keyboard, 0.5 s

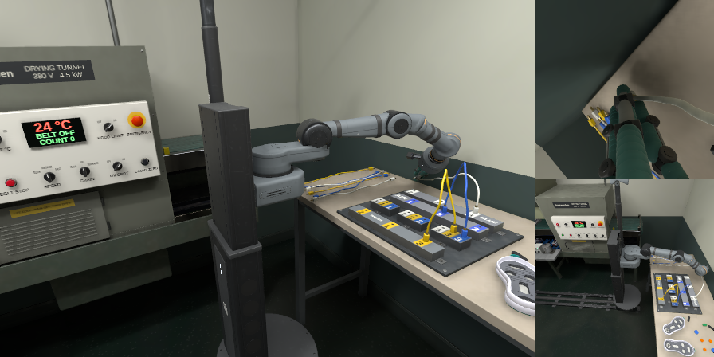R 672 485 1283, 7 68 73, 36 67 -65, 17. Base. Camera 1385, -2 34 94, 100 5 0

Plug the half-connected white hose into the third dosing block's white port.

> a3 r22 s11 k2 j1 x17
